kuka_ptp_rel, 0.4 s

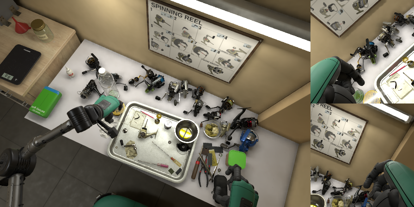R joints 25 104 20 129 86 -61 63, 476 -261 413, 37 23 -90, 93 -17 33, 26, tips 16 16 108, 17 70 108, 6 44 75, -10 40 66, -21 39 60. L joints 82 42 -48 102 57 -92 36, 583 157 270, -1 0 -100, -99 17 1, 27, tips 15 -17 124, 15 -75 125, 6 -44 75, -10 -40 66, -22 -39 60. Torso joints 200. Base. Camera 399 -78 1039, 34 12 -93, 35 -94 0

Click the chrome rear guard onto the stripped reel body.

R: PTP_REL {A1 2.45, A2 -25.04, A3 -2.47, A4 7.11, A5 -25.27, A6 -6.09, A7 4.79}
R: GRIP(14.9)
R: SET_thumb({thumb_x -0.1, thumb_y 1.5, thumb_z -0.4})
R: SET_index({index_x 1.0, index_y -3.2, index_z -0.9})
R: SET_ring({ring_x 0.0, ring_y 0.4, ring_z -1.1})
L: PTP_REL {A1 -3.64, A2 -1.77, A3 -0.28, A4 -4.09, A5 -1.20, A6 5.84, A7 -6.73}
L: GRIP(8.3)
L: SET_thumb({thumb_x -0.1, thumb_y -10.6, thumb_z 0.1})
L: SET_index({index_x 0.1, index_y 7.4, index_z 0.2})
SET_torso({t1 -1.2})
